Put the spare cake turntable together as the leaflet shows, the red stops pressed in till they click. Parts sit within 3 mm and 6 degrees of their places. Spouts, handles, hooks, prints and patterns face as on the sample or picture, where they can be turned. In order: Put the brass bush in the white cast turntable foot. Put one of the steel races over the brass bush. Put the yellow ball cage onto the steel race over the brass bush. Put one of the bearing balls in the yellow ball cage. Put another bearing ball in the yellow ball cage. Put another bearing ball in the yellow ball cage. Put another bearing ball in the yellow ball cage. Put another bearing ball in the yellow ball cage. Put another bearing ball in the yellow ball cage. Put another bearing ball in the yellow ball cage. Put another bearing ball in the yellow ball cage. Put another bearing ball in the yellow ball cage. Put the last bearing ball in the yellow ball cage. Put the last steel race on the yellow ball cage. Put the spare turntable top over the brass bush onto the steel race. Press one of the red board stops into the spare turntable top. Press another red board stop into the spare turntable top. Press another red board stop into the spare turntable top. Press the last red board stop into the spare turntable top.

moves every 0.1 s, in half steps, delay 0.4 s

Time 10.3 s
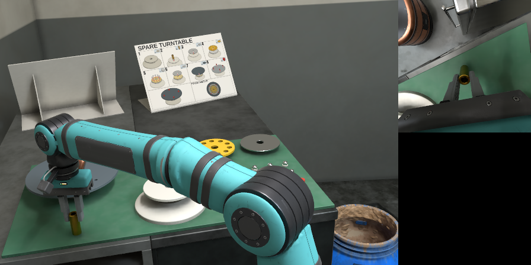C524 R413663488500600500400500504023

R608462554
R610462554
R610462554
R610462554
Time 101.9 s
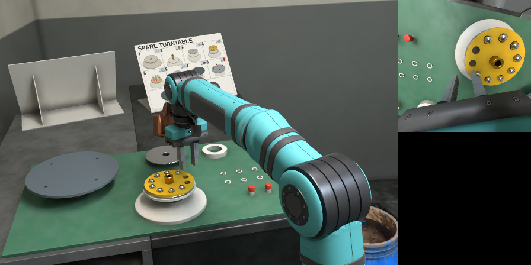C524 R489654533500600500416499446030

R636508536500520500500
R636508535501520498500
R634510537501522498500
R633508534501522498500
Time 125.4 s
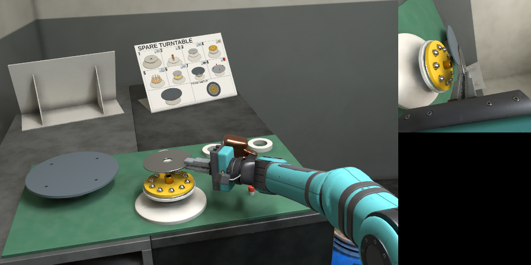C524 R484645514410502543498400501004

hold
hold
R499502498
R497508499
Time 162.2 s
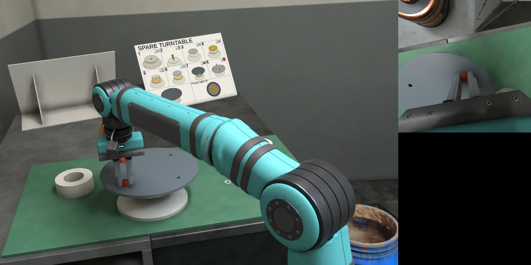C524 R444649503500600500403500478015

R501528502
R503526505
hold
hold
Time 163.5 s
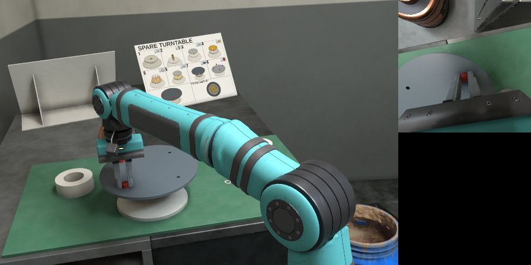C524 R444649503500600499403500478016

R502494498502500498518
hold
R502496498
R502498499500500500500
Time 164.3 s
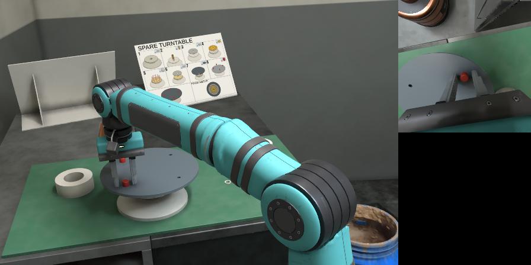C524 R444649503500600500403500477033

R572462517
R603480526
R625498529
R634508533
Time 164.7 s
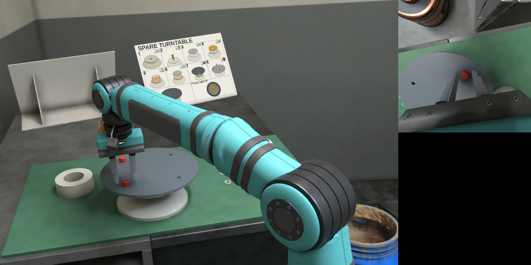C524 R446644503500600500403500477033

R636510534
R634510533
R634510533
R634510533
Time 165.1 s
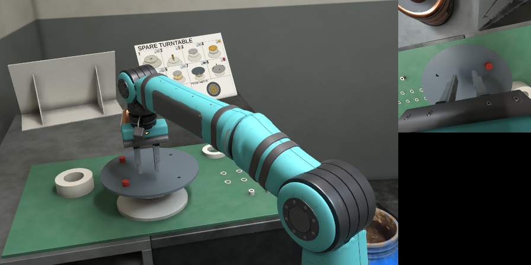C524 R465643508500600500403500478033

R636510534
R636510533
R634512533
R634512533
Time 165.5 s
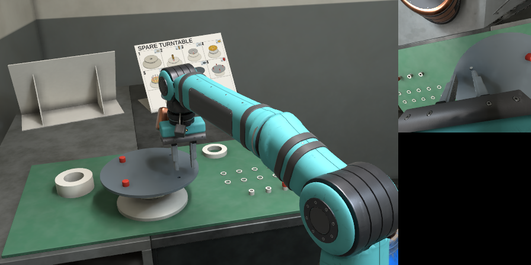C524 R488645514499600500403499478033

R634510533
R634510531
R634512533
R632514533
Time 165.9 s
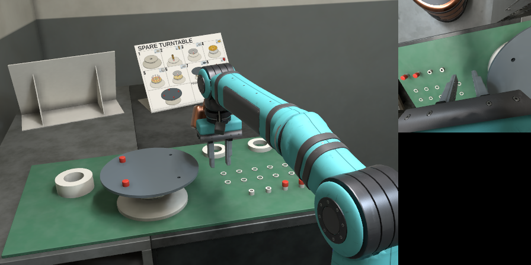C524 R512647520499600500403499478033

R624524531
R611540528
R586558520
R557574513
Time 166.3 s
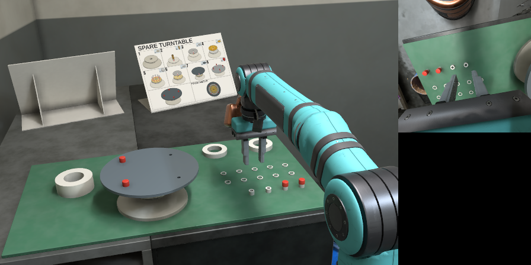C524 R535650526499600500403499478033

R527572506
R510560500
R502538499
hold
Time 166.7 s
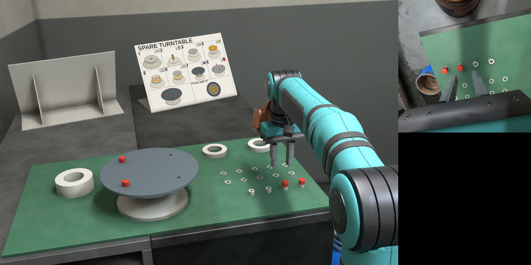C524 R551659531499600500403499478033

hold
hold
R499498498
hold
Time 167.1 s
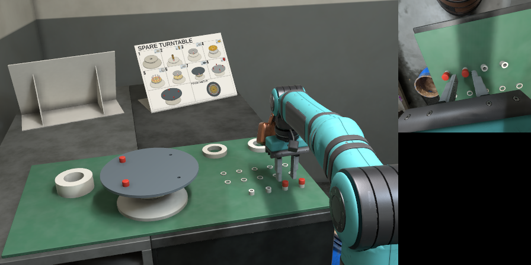C524 R553668531500600500403500477033

hold
R499498498
R497498497
R495498497
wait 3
R500504498
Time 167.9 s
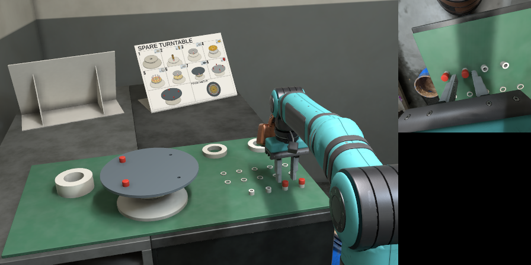C524 R552668531500600500403500477033

R500512498
R500518498
R499518498
R499512498
hold
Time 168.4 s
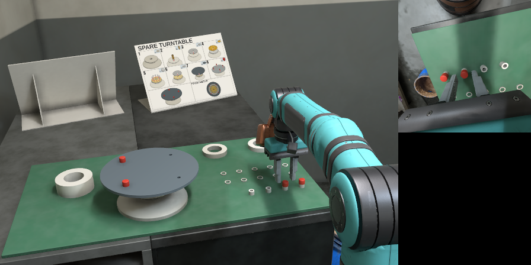C524 R552669531500600500403500477033

hold
R500498498500500500467
hold
hold
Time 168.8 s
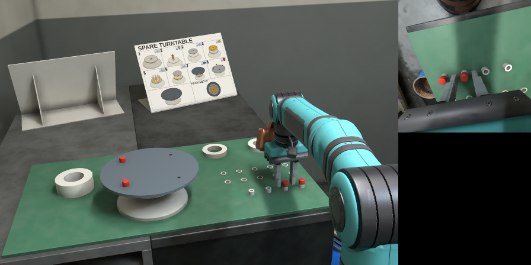C524 R552672531500600500403500477033

hold
R499494498
R499486498
R492474498
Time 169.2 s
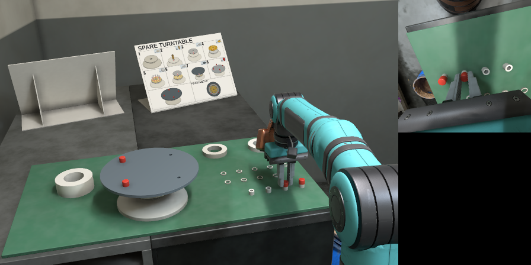C524 R552672531500600500403500477016

R469464503
R437458508
R405454513
R385452517
R375448516
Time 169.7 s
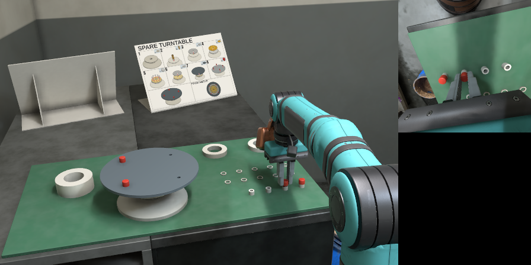C524 R552669531500600500403500478015

R373446518
R373448518
R375448518
R375448518
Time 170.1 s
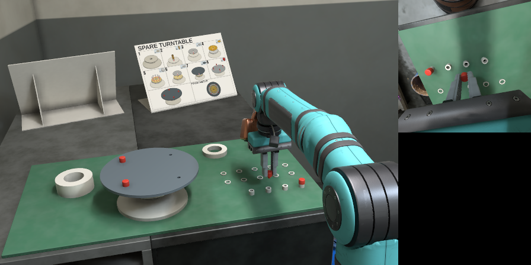C524 R533661534500600500403500477015

R375448518
R375448518
R375448518
R375450516
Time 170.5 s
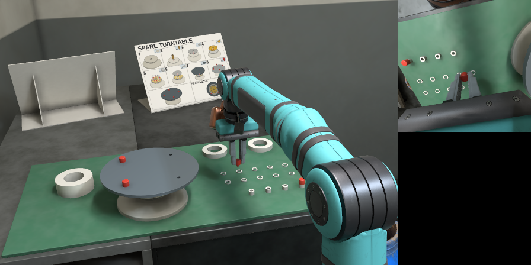C524 R511652538500600500403500478015

R379454517
R387472517
R402492514
R434512509
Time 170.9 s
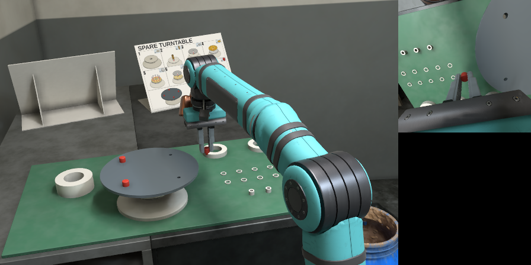C524 R489643541500600500403500477015

R469522503
R492520498
hold
R502500499
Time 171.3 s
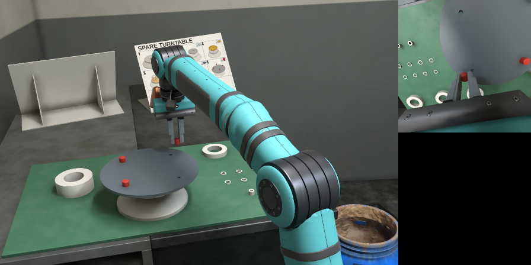C524 R471641544500600500403500477015

hold
hold
hold
hold
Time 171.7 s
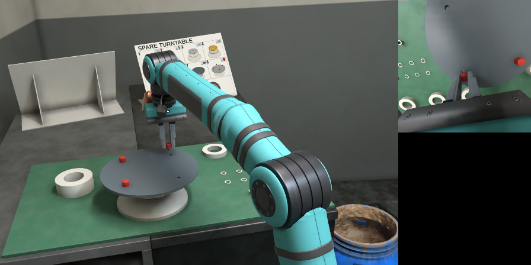C524 R470643544500600500403500477015

R504496499
hold
hold
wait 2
R504508499
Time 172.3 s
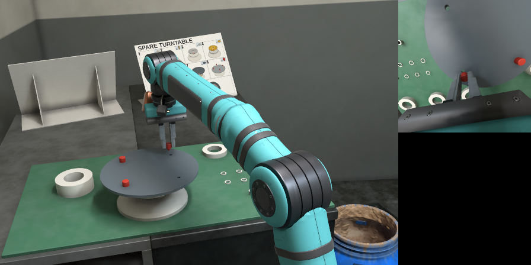C524 R470643544500600500403500477015

R507518497
R507524497
R505522497
R502518499
R500516498
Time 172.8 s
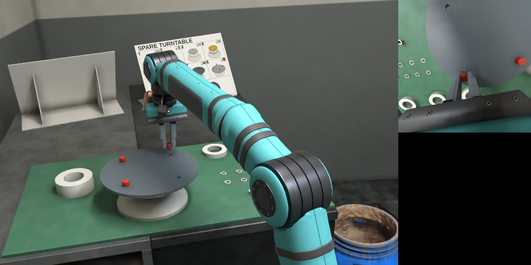C524 R470644544500600500403500477015

R500518498
R500518498
R502522499
R500526500
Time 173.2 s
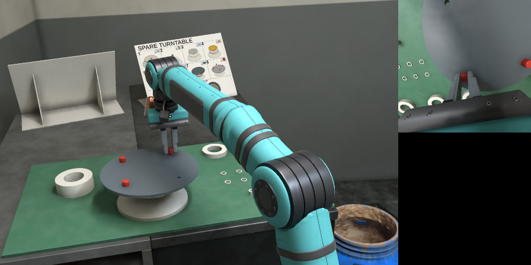C524 R471648544500600500403500477015

R500524500
R499520498
R496512499
R496504499
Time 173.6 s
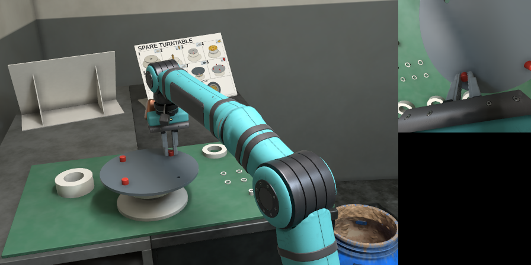C524 R471650544500600501403500478016

R494496499
R496488499
R499490498
hold
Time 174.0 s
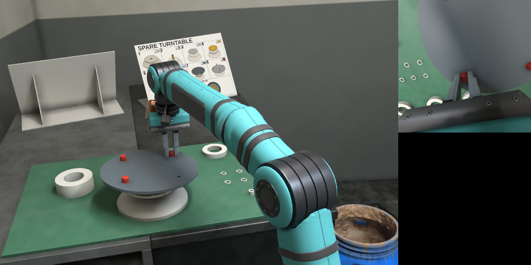C524 R471650544499600500403499477016

hold
hold
hold
hold
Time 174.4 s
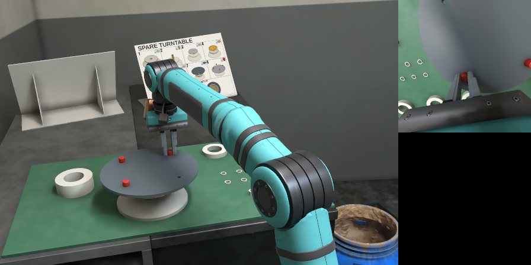C524 R470649545500600500403501477015

R500494498500500502518
hold
hold
hold
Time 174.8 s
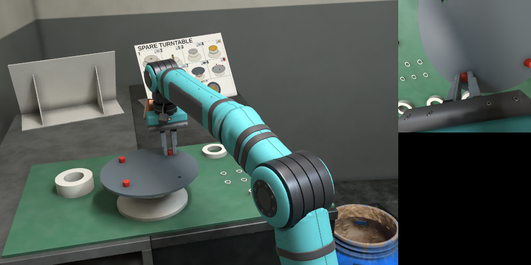C524 R470649544500600500403500477015

R502492499
R502478499
R515466497
R538460494
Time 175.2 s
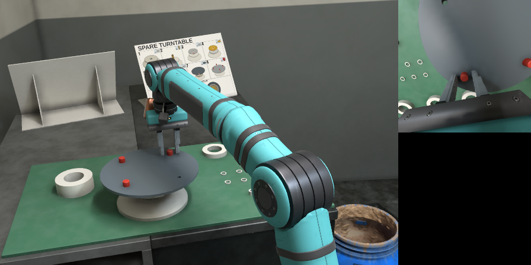C524 R470649544500600500403500478033

R572470490
R606488485
R629508483
R637518483
